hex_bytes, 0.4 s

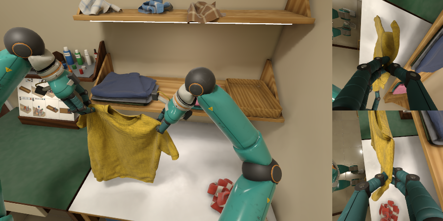R -26 388 426, -45 85 27, 28 -16 95, 0, tips 0 -4 146, 12 6 148, -12 5 147. L -259 327 452, 26 94 23, -12 -20 97, 0, tips 0 4 146, 12 -3 148, -12 -4 147. Base. Camera 1601, -1 60 80, 100 1 0

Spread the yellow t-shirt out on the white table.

84071564E8885B3720FFF8008008008008008008008008008666CE8419077DD9C4FFF8008008008008008008008008007FC800800
